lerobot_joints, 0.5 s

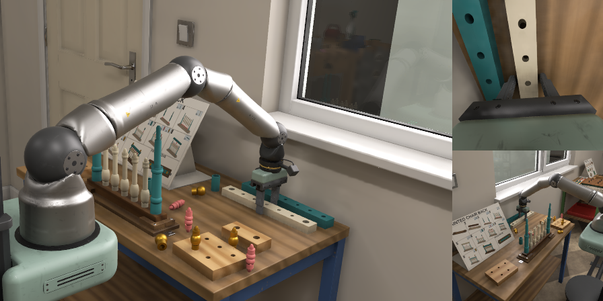R joints -9 66 -16 62 18 54 81, 710 10 15, 0 0 -100, -100 0 0, 52. Torso joints 492. Base. Camera -441 -921 657, 68 66 -31, 71 -70 7
{"j1.pos": -8.9, "j2.pos": 66.2, "j3.pos": -16.0, "j4.pos": 62.2, "j5.pos": 18.1, "j6.pos": 53.7, "j7.pos": 81.2, "grip.pos": 48, "t1.pos": 491.6, "forward.pos": 0.0, "left.pos": 0.0, "turn_left.pos": 0.0}

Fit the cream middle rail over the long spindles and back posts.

{"j1.pos": -8.9, "j2.pos": 66.1, "j3.pos": -16.0, "j4.pos": 62.3, "j5.pos": 18.1, "j6.pos": 53.7, "j7.pos": 81.2, "grip.pos": 25, "t1.pos": 491.6, "forward.pos": 0.0, "left.pos": -0.2, "turn_left.pos": 0.0}
